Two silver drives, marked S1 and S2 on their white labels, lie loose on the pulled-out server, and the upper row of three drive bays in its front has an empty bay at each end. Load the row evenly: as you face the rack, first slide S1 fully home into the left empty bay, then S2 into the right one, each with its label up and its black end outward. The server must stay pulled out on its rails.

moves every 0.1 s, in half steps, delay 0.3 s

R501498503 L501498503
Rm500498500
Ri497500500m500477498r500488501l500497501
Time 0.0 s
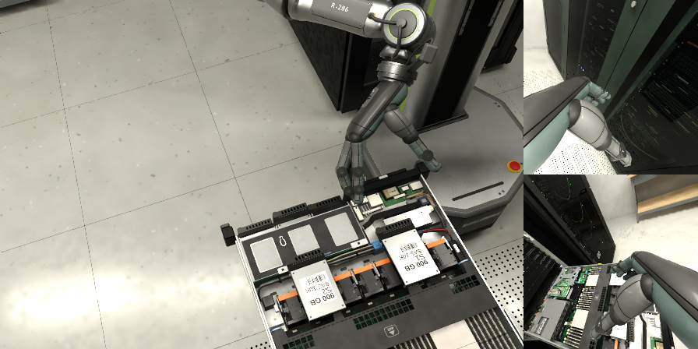C558 R545681358536561429407523472114t518487647i525624648m505625649r485625645l467623622e490653461 L766693376483560421402486511114t518513647i525376648m505376649r485375645l467377622e733701495

Ri495500500m500448482r500451492l502474508
Ri494500499m502436454r502430465l507437495
Rm503454449r503441437l509428462
Rm502480464r503473445l506453446
Rr501495470l502487457
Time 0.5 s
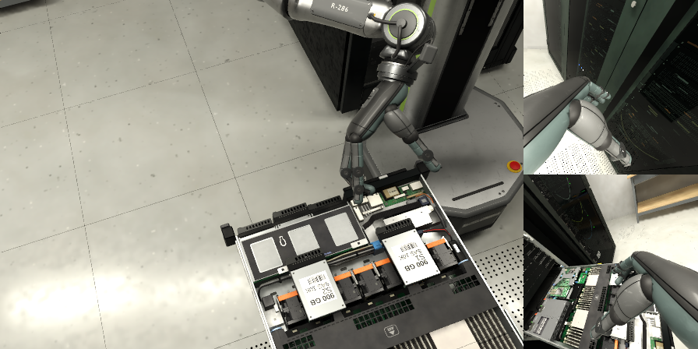C558 R545681357536561429407523472099t518487647i521623648m504584639r485591642l468606628e490652461 L766693376483560422402486511114t518513647i525376648m505376649r485375645l467377622e733701495

Rm500498492l499502481
Rm500500494r500500498l500502494
Rr500500499l501501497
R502496501499498502500l501500498
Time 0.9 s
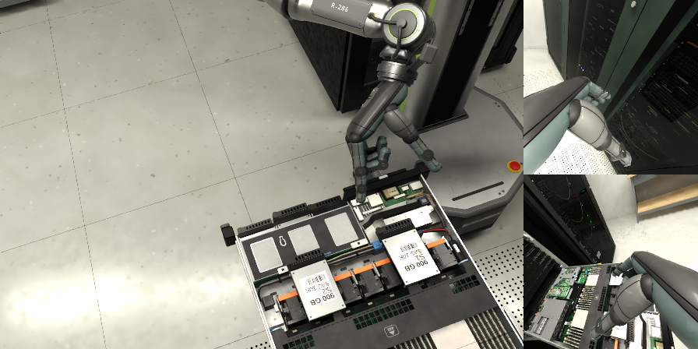C558 R545681358536561429407523472080t518487647i519619649m507552594r488548580l474545576e490652461 L766693376483560422402486511114t518513647i525376648m505376649r485375645l467377622e733701495

R504494497496496503500
R504492491495492506500
R506490487493488510500
R507488481490484511500
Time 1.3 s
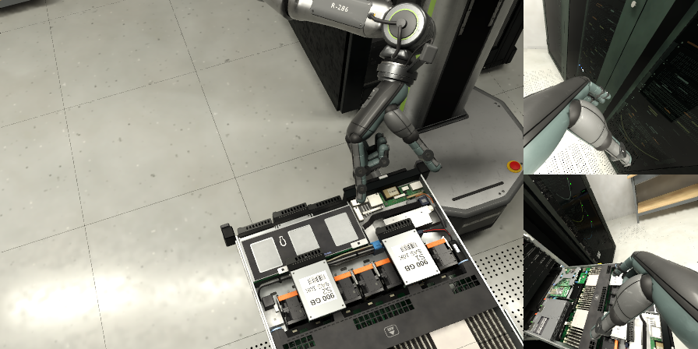C558 R545681357537561429407523471080t518487647i519619649m507552588r488548579l475547571e490652461 L766693376483560422402486511114t518513647i525376648m505376649r485375645l467377622e733701495

R509484477489480515500
R510482474487478518500
R513480473484474524500
R515478469481470526500
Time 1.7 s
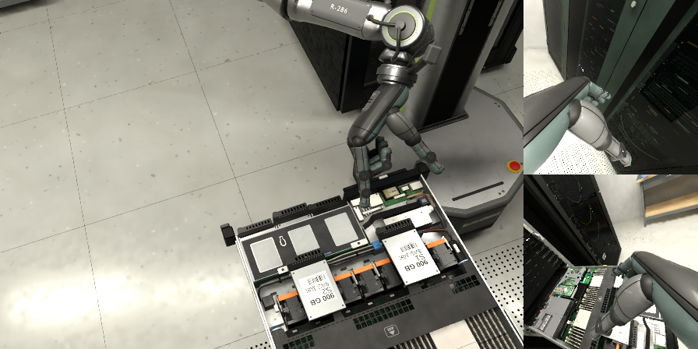C558 R546680355538560430408517464080t518487647i519619649m507552588r488548579l475546571e490653461 L766693376483560422402486511114t518513647i525376648m505376649r485375645l467377622e733701495

R517476468479468530500
R519474469477464535500
R521474470477462540500
R523476471474460545500
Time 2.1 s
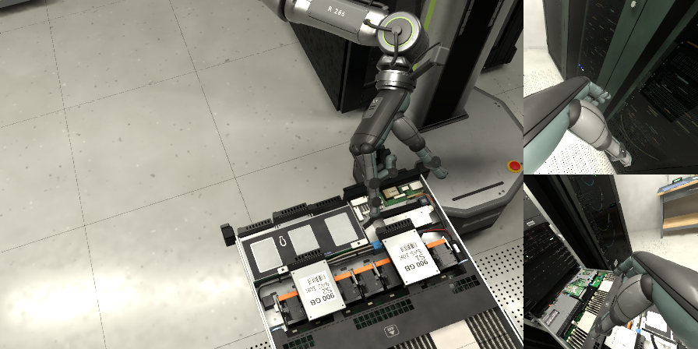C558 R548677350541559431413502450080t518487647i519619649m507552588r488548579l475546571e490652461 L766693376483560422402486511114t518513647i525376648m505376649r485375645l467377622e733701495

R525478474474458550500
R526480477472456553500
R528482482471454557500
R530488488471454561500
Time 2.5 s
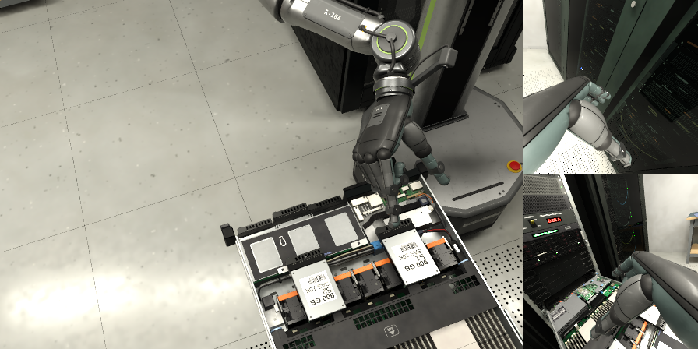C558 R551673344542560432428476434080t518487647i519619649m507552588r488548579l475546571e490652461 L766693376483560422402486511114t518513647i525376648m505376649r485375645l467377622e733701495

R530494492469452565500
R533500496467452569500
R530506501468452571500
R531514506467452573500
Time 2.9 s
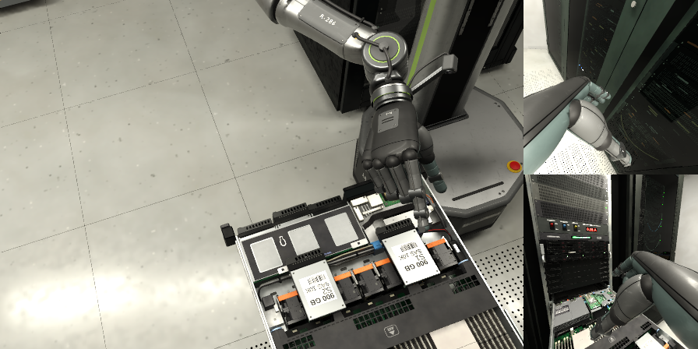C558 R556671341539563433459447426080t518487647i519619649m507552588r488548579l475546571e489651462 L766693376483560422402486511114t518513647i525376648m505376649r485375645l467377622e733701495

R528522511469452574500
R525530517469450574500
R523536522469450574500
R519542525470450572500
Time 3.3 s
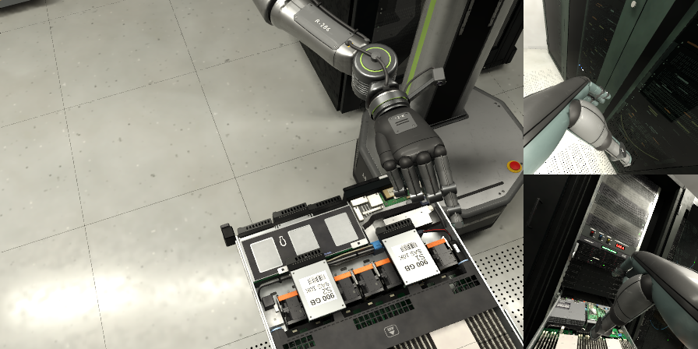C558 R560673340531566431504427432080t518487647i519619649m507552588r488548579l475546571e489651462 L766693376483560422402486511114t518513647i525376648m505376649r485375645l467377622e733701495

R515548529471450570500
R510554531474452569500
R503558535474452568500
R499558535476452564500
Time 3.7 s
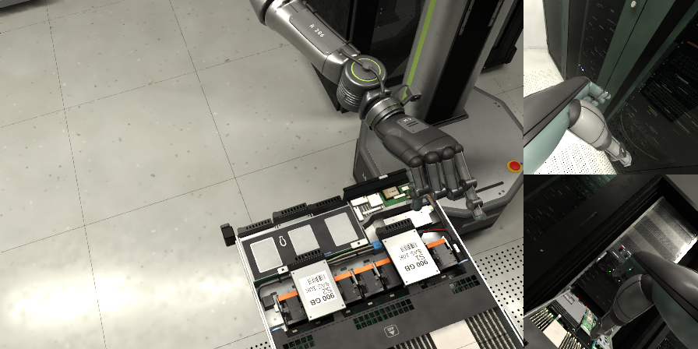C558 R563679343524565427551428452080t518487647i519619649m507552588r488548579l475546571e489650463 L766693376483560422402486511114t518513647i525376648m505376649r485375645l467377622e733701495

R495558538479452559500
R491558538480454555500
R486556538482456551500
R485554537486460549500
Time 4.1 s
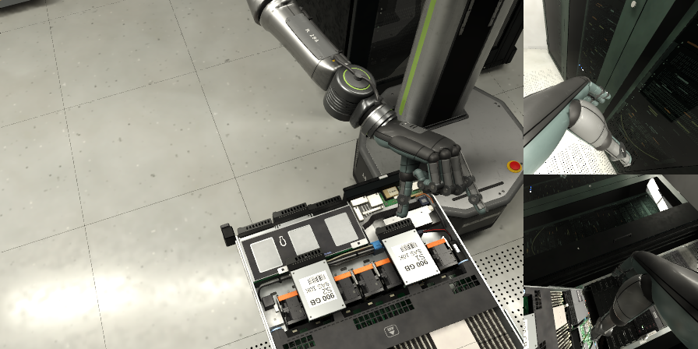C558 R564688348519561423583448480080t518487647i519619649m507552588r488548579l475546571e489650463 L766693376483560422402486511114t518513647i525376648m505376649r485375645l467377622e733701495

R484550534488462543500
R482548533491466538500
R484542530491468533500
R484536528493472528500
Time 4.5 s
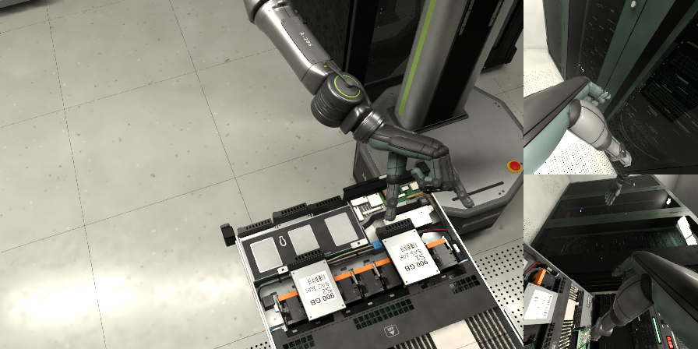C558 R562698353520559422596474505080t518487647i519619649m507552588r488548579l475546571e488649464 L766693376483560422402486511114t518513647i525376648m505376649r485375645l467377622e733701495

R486530524495476524500
R488524521495480520500
R490518517498484514500
R492512512498490510500
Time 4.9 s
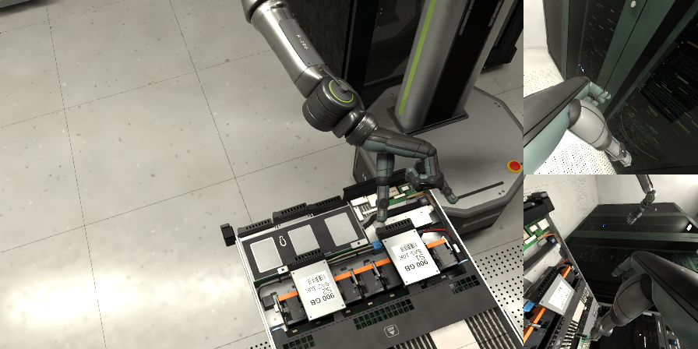C558 R559705358523559422597492523080t518487647i519619649m507552588r488548579l475546571e488649464 L766693376483560422402486511114t518513647i525376648m505376649r485375645l467377622e733701495

hold
hold
hold
hold
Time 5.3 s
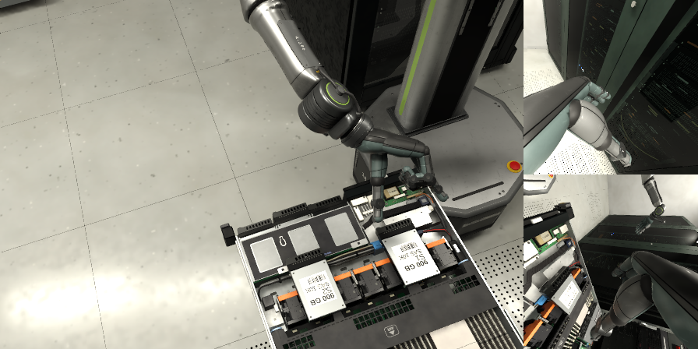C558 R558708360525559423595500531080t518487647i519619649m507552588r488548579l475546571e488648463 L766693376483560422402486511114t518513647i525376648m505376649r485375645l467377622e733701495

hold
R503496504
R502494505
hold
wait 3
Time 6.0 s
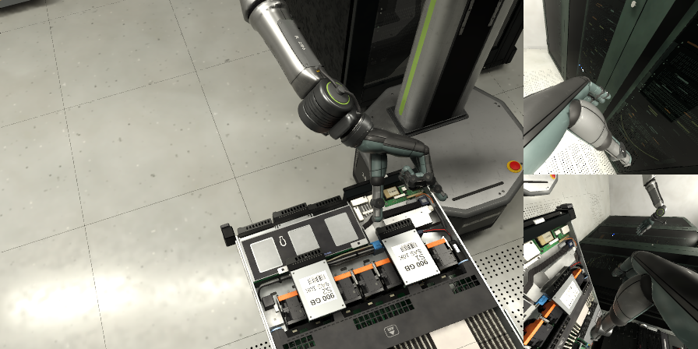C558 R558708360525559423595501532080t518487647i519619649m507552588r488548579l475546571e488648464 L766693376483560422402486511114t518513647i525376648m505376649r485375645l467377622e733701495

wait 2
R501500503 L501500503
R501510503e501512498 L501510503e500510500
R501526503e501530498 L501528503e500528500
R501544503e504548497 L501546503e500544500
R502558501e505564498 L502560501e496554503
R502562501e507566499 L502564501e496556503
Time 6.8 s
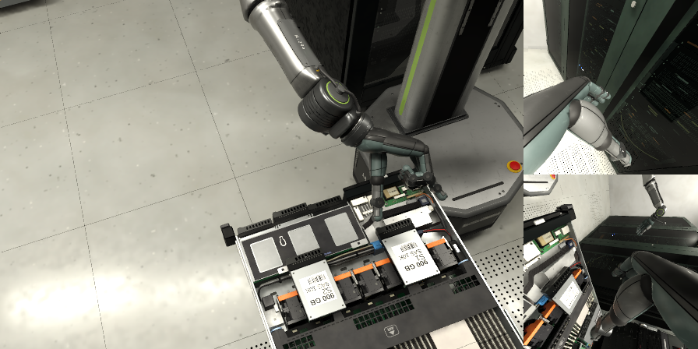C558 R558708361525559423595501532080t518487647i519619649m507552588r488548579l475546571e488648464 L766694376483560422402486511114t518513647i525376648m505376649r485375645l467377622e733701495

R501558503e505564498 L501560503e497556501
R501554503e501558498 L501556503e500556500
R501544503e494546495 L501546503e504556495
Re494530495 Le505540494
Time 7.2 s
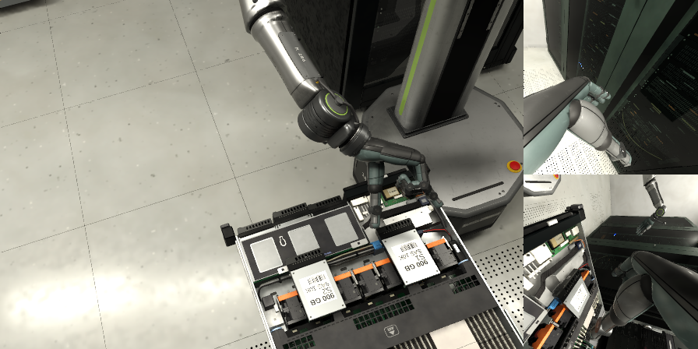C558 R558717361525559423595501532080t518487647i519619649m507552588r488548579l475546571e488657464 L766702376483560422402486511114t518513647i525376648m505376649r485375645l467377622e732709495

L501512503
hold
hold
hold
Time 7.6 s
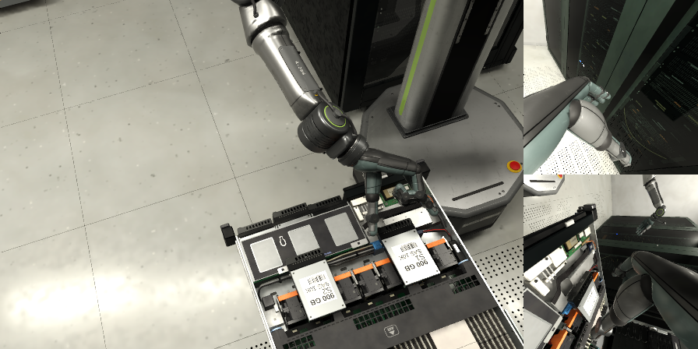C558 R558725361525559423595501532080t518487647i519619649m507552588r488548579l475546571e488665464 L766711376483560422402486511114t518513647i525376648m505376649r485375645l467377622e732718495

R501500503
hold
hold
hold
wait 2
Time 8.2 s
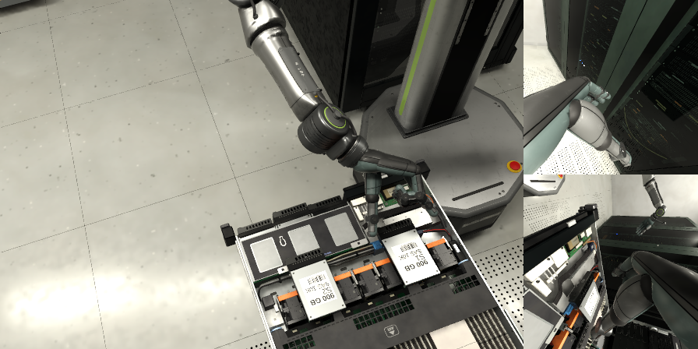C558 R558725361525559423595501532080t518487647i519619649m507552588r488548579l475546571e488665464 L766711376483560422402486511114t518513647i525376648m505376649r485375645l467377622e733719495

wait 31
R503512493t500506501i499498500
R504526482t500508501i499497500
R506540469t500508501
R507548466t500505500
R508550469501500503500t500505500i500504498
R507548477t500504500i500505498
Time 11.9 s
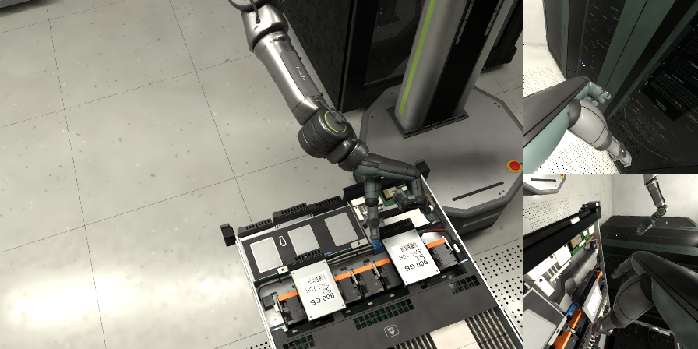C558 R558728359525559423595501532070t518494648i518612651m507552588r488548579l475546571e489668463 L766711377483560422402486511114t518513647i525376648m505376649r485375645l467377622e733719495

R506540483t500504501i500504499
R502530490t500516501i500491501m500500497r500500497l500500498
R503518495t500500499i500507498m500500501r500500499l501500500
Rt500497499i500507497m500500501r500500501l500500501
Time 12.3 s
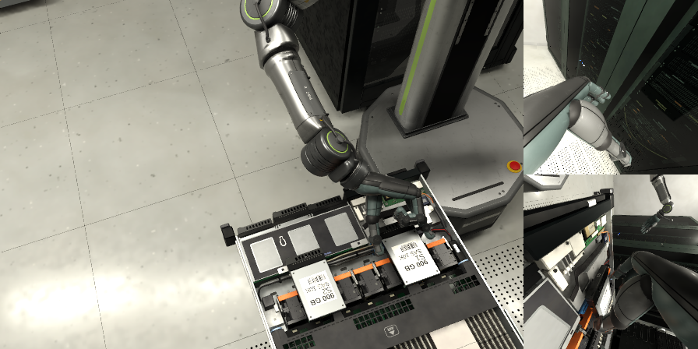C558 R559736354525559423595502532064t518500648i518611651m507552588r488548579l475546571e496678460 L766711376483560422402486511114t518513647i525376648m505376649r485375645l467377622e733719495

R500504500500500500500t500506500i500501500m501500500r500501500l501500500
Rt501526499i502480500m500500496r500500497l500500497
Rt502539496i503466498l501500497
Rt502530496i503471498m500500496r500500496l501500497
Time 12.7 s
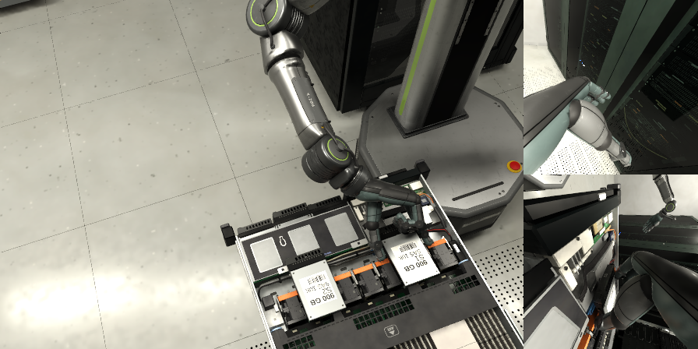C558 R559739353525559423595502532060t518502648i517609652m507552588r488548578l475546571e499682459 L766711377483560421402486511114t518513647i525376648m505376649r485375645l467377622e733719495

Rt502524497i503477498m500500496r500500497l501501497
Rt502523497i503478498m500500496r500500497
R499500502t503531494i504467496m500500496r500501497l500501497
Rt503533494i504465496m500500496r500501497l500500497
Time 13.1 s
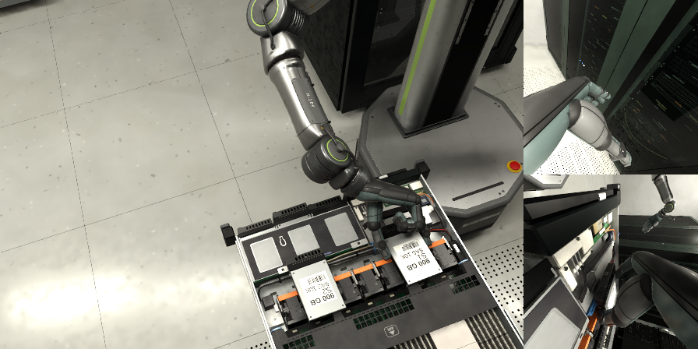C558 R559739353525559423595501532046t517514648i516604651m507552583r488548574l475547567e499682459 L766711377483560422402486511114t518513647i525376648m505376649r485375645l467377622e733719495

Rt504536492i505461494r500501497l500501497
Rm500501497r500501497l500501497
hold
Rt503536492i504462494m500501498r499501498l500501498
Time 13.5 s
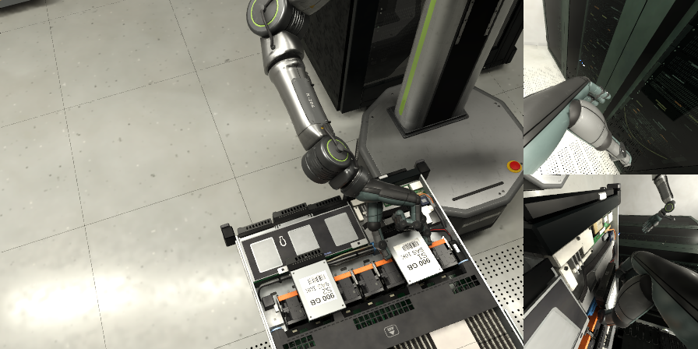C558 R559739352525559423595501532045t517515648i517604650m507552578r489548570l475548564e499682459 L766711376483560422402486511114t518513647i525376648m505376649r485375645l467377622e732719495

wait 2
R500484504m500501499r500502499
R498466508
R491440518
R480426533
R456434561500498500500
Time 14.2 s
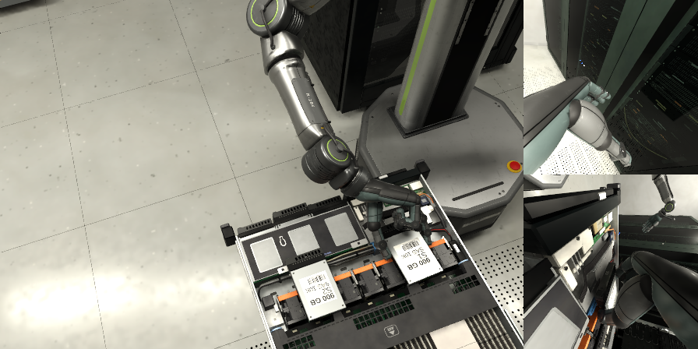C558 R559739352525559423595501532046t518515648i518604650m507553575r488550567l474549560e499682459 L766711376483560422402486511114t518513647i525376648m505376649r485375645l467377622e732719495

R435454586498496499500
R418476603499496497500
R411488608499496497500
R407494611499496497500
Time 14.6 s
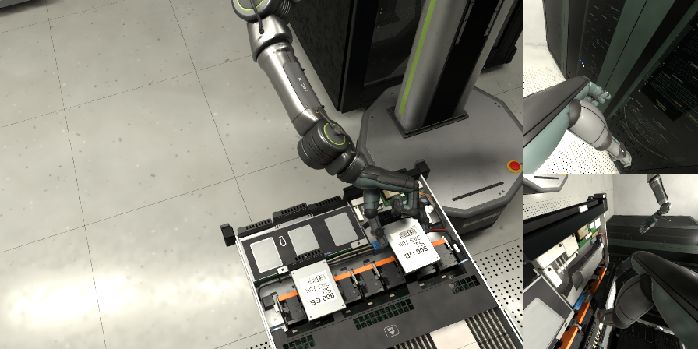C558 R556730357525560424595502532046t518515648i519604650m507554574r488551567l474549560e490670461 L766711376483560422402486511114t518513647i525376648m505376649r485375645l467377622e733719495

R405496610498496499500
R405498612498496499500
R406496613498496499500
R405498612500496500500
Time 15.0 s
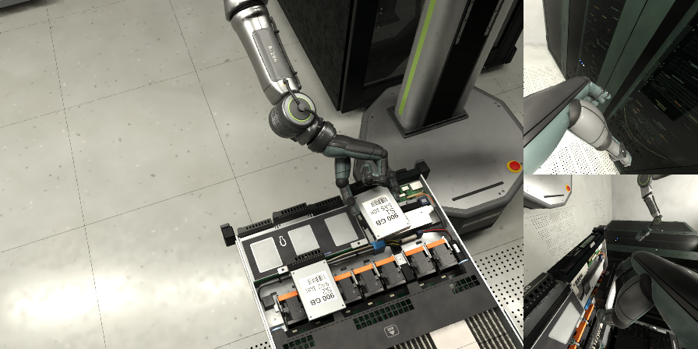C558 R542727374527560424594500534046t518515648i519604650m507554574r488551567l474549560e481650471 L766711377483560421402486511114t518513647i525376648m505376649r485375645l467377622e733719495

R407498611500496500500
R413508605501496498500
R421522595
R442546570
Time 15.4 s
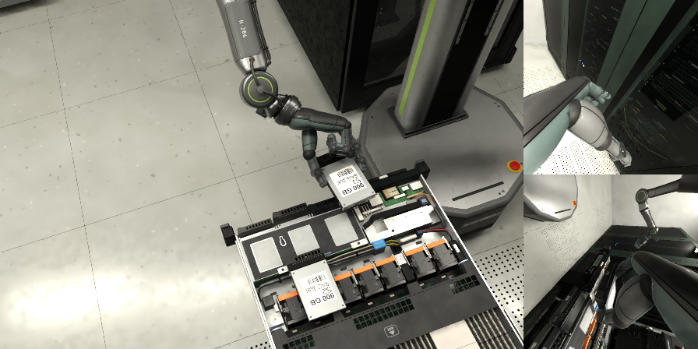C558 R527727391529559425593500537046t518515648i519604650m507554574r488551567l474549560e477634479 L766711376483560421402486511114t518513647i525376648m505376649r485375645l467377622e733719495

R464564543
R485568513
R498560490
R503540479t503537492i502461494
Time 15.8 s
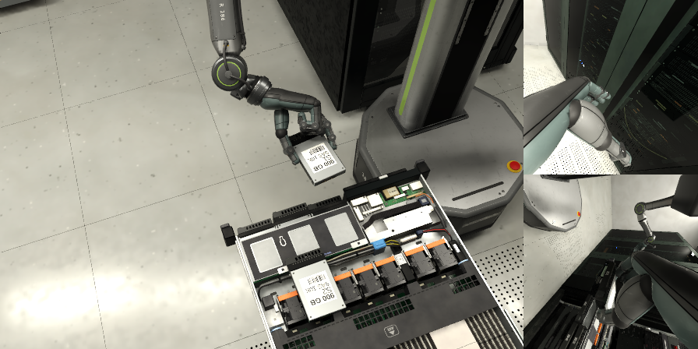C558 R514730407531559426592499538046t518515648i519604650m507554574r488551567l474549560e477631486 L766711377483560422402486511114t518513647i525376648m505376649r485375645l467377622e733719495

R507520477
R503506484
hold
R501498498
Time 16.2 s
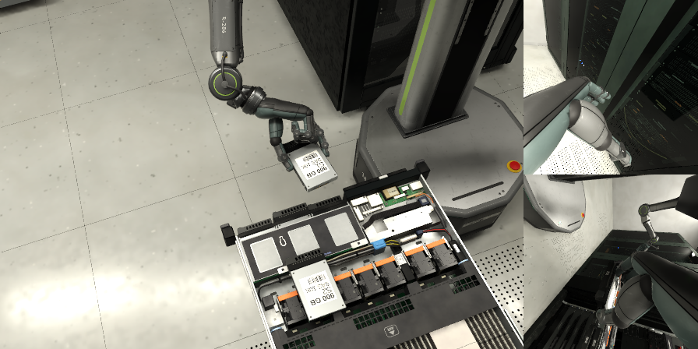C558 R512740407532559426592499538046t519515648i518604650m507554574r488551567l474549560e481644489 L766711376483560422402486511114t518513647i525376648m505376649r485375645l467377622e733719495

hold
hold
hold
hold
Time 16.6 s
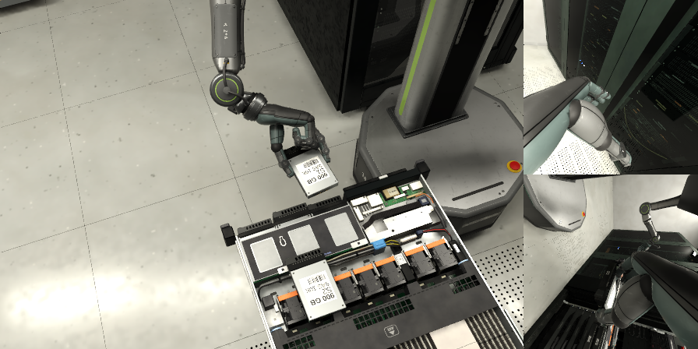C558 R512741404531559426592499538046t520515648i517604650m507554574r488551567l474549560e481646488 L766711376483560422402486511114t518513647i525376648m505376649r485375645l467377622e733719495

R504498502497500501500
R505500498494502504500t500537492
R506502496493502506500
R506502496493504506500
R505502494
R504500491497502501500
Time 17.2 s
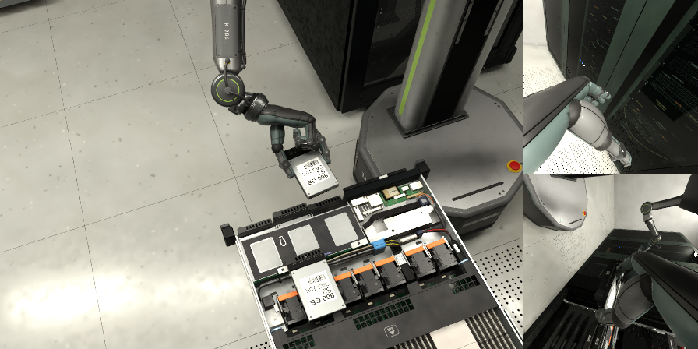C558 R513742404530559425593501538046t520515648i517604650m507554574r488551567l474549560e481646488 L766711376483560422402486511114t518513647i525376648m505376649r485375645l467377622e733719495

R505500489
R503500488
R505500489
R506498487
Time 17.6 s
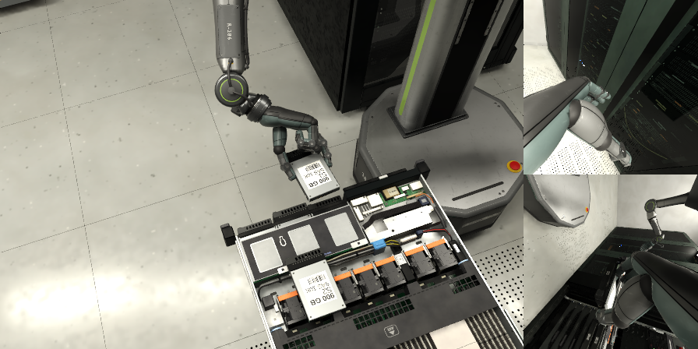C558 R513742402528557423593503536046t519515648i517604650m507554574r488551567l474549560e482647488 L766711377483560422402486511114t518513647i525376648m505376649r485375645l467377622e733719495

R506498487
R504498487
R503498488t499537492i504461495
R503496488
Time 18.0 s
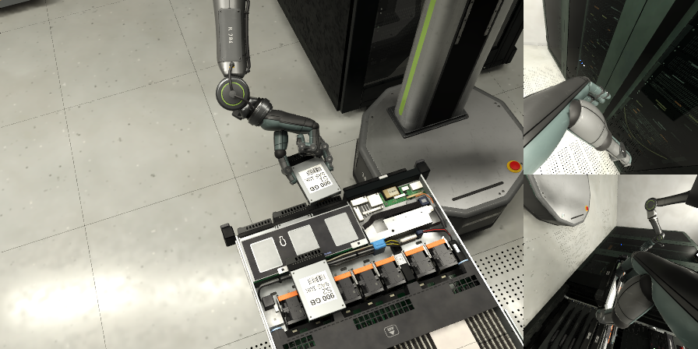C558 R514743400528557423593503536046t519515648i517604650m507554574r488551567l474549560e482649487 L766711376483560422402486511114t518513647i525376648m505376649r485375645l467377622e733719495

R506496487
R506496487
R505496489
R504496491
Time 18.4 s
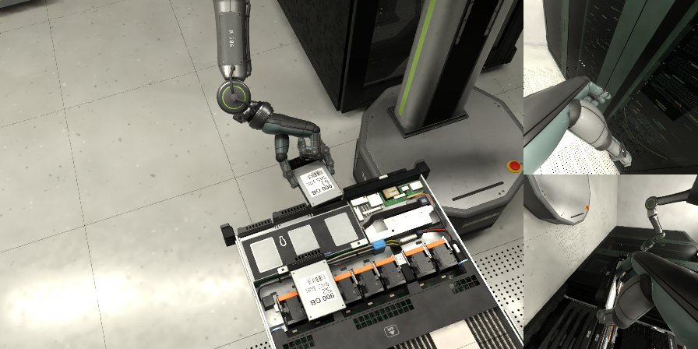C558 R514743398528557423593503536046t517515648i518604650m507554574r488551567l474549560e482650486 L766711376483560422402486511114t518513647i525376648m505376649r485375645l467377622e733719495

R503496495
R503496495
R501496494
R501498494
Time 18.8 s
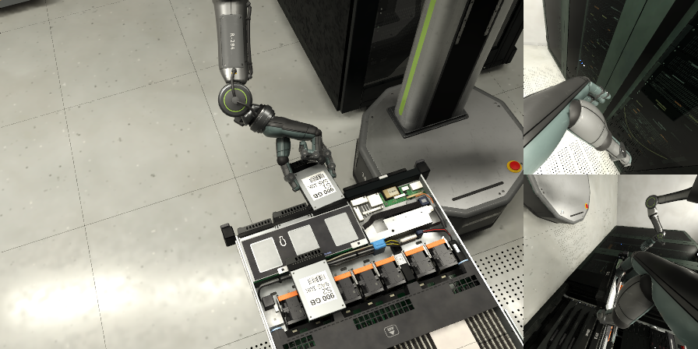C558 R515743396528557423593503536046t517515648i518604650m507554574r488551567l474549560e482651485 L766711376483560422402486511114t518513647i525376648m505376649r485375645l467377622e733719495

R501498494t503536492
R500498496
R503500495
R507502494500502500500
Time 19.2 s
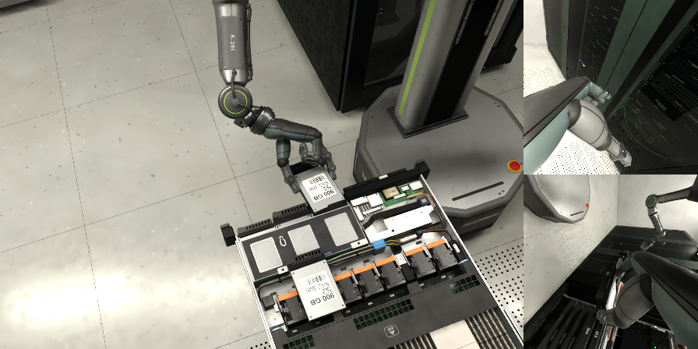C558 R515743394528557423593503536046t517515648i518604650m507554574r488551567l474549560e482651484 L766711376483560422402486511114t518513647i525376648m505376649r485375645l467377622e733719495

R510502494500504500500
R512500494500506500500
R512498493498506499500
R511496492498506499500
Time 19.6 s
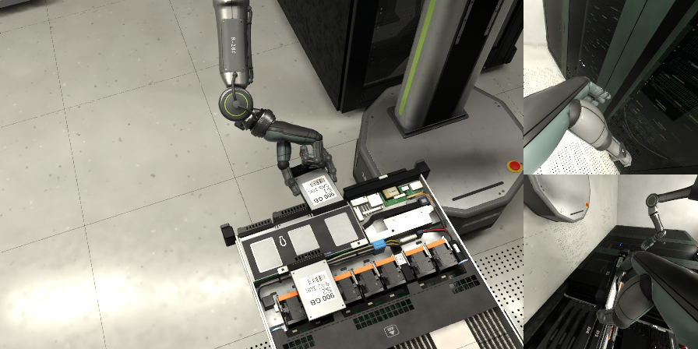C558 R515743393528557423593503536046t518515648i518604650m507554574r488551567l474549560e483652483 L766711376483560422402486511114t518513647i525376648m505376649r485375645l467377622e733719495

R510496489500506500500
R510494487500506500500
R502496501500500500500
R500496504500500500500
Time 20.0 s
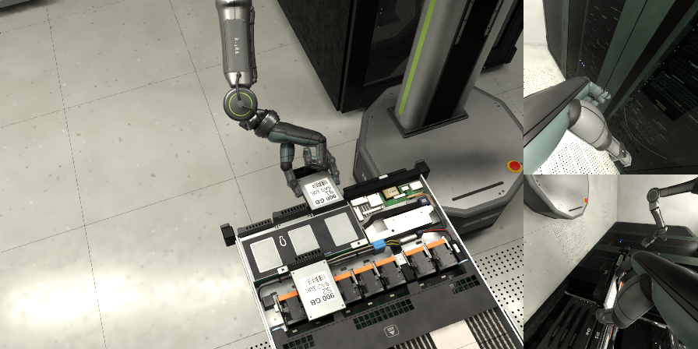C558 R517744392525557422594503533046t520515648i518604650m507554574r488551567l474549560e483653484 L766711377483560421402486511114t518513647i525376648m505376649r485375645l467377622e733719495

hold
Rt498536492i504460494
hold
R502496501
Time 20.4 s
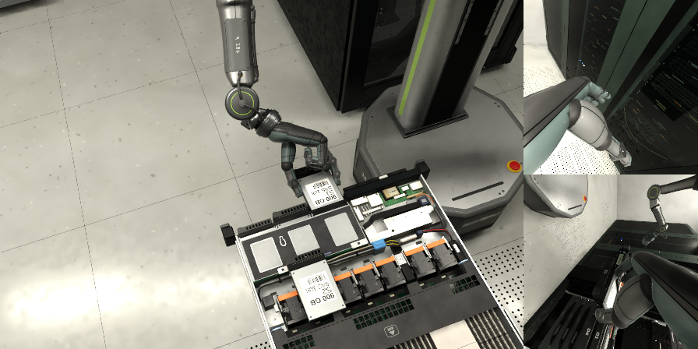C558 R517744392524557422595503531046t521515648i518604650m507554574r488551567l474549560e483653484 L766711376483560422402486511114t518513647i525376648m505376649r485375645l467377622e733719495

hold
R501496507497500501500
R499496517
R496496527
R492496531
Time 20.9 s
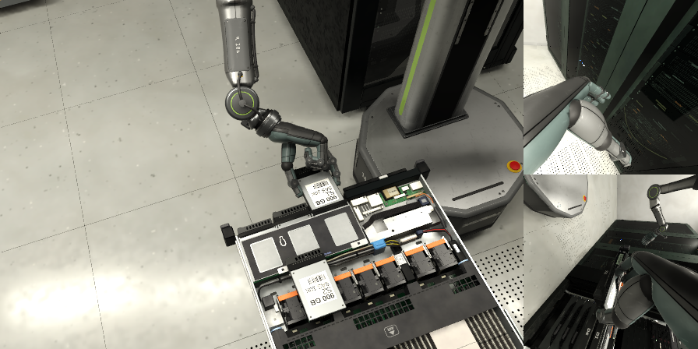C558 R517744392524557422595503531046t519515648i519604650m507554574r488551567l474549560e483653484 L766711376483560422402486511114t518513647i525376648m505376649r485375645l467377622e733719495

R491496533500500500500
R491498533
R492498525
R497498516
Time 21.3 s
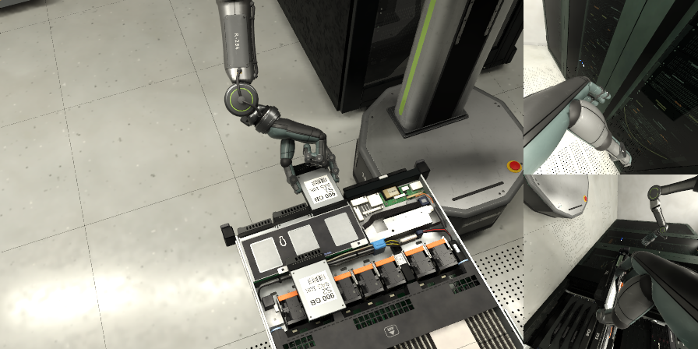C558 R516743395523557421595503530046t519515648i519604650m507554574r488551567l474549560e483652487 L766711376483560422402486511114t518513647i525376648m505376649r485375645l467377622e733719495

hold
R500496504
hold
hold
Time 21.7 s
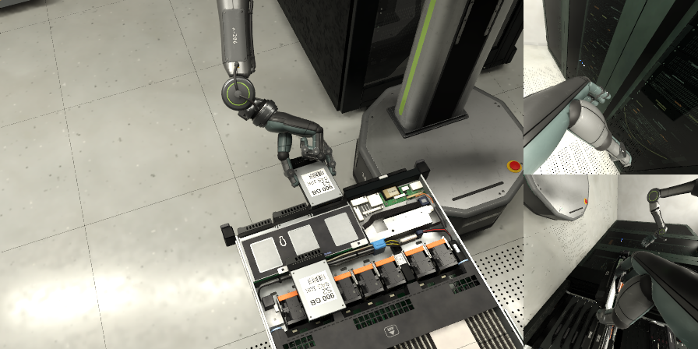C558 R515744399524557421595503531046t518515648i520604650m507554574r488551567l474549560e483650489 L766711377483560422402486511114t518513647i525376648m505376649r485375645l467377622e733719495

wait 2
R498494499501498498500
R497492496503496495500t503536492
R497492492503494493500
R498492490503494493500
